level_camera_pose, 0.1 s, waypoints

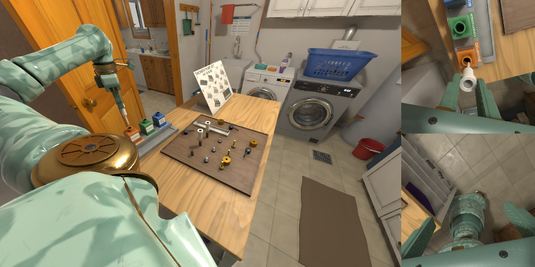R 355 229 23, 0 100 0, 57 0 -82, 110. L -329 252 501, -1 100 -1, 51 0 -86, 25. Base. Head 55 39. Camera 490, 0 63 78, 100 0 0
R589557256500600500557500418110 L418563375499600499551500414025 B500500500 E500500

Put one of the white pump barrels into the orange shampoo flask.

L417565375499600501551501414022 B500499500 E498500
